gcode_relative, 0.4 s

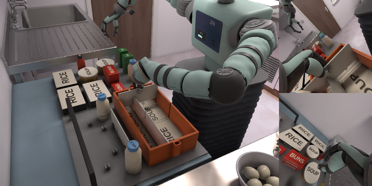R 461 -283 250, 0 0 -100, 100 -9 0, 19, tips 13 24 105, 18 55 105, 3 55 105. L 424 35 112, -5 -10 -99, -5 99 -9, 0, tips 13 -34 103, 18 -44 105, 3 -44 105. Base. Camera 678 752 649, -27 -76 -59, -94 33 0

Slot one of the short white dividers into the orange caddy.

T1 G91 G1 X0.0 Y0.0 Z0.0 A0.0 B0.0 C0.0 S19.5
T2 G91 G1 X0.2 Y0.4 Z-16.6
